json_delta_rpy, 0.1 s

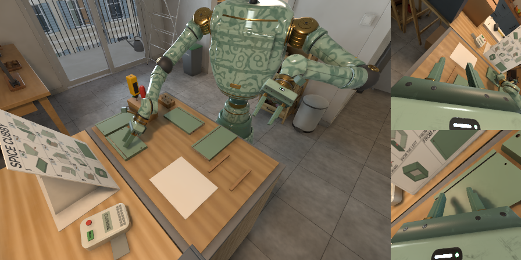R 678 -363 49, 67 -32 -67, -62 -74 -27, 50. L 533 198 293, 77 -22 -61, 0 -94 34, 50. Base. Camera 1086 209 704, -66 -32 -68, -44 90 -1

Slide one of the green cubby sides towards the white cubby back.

{"right": {"position": {"x": -1.1, "y": 7.0, "z": -0.1}}}
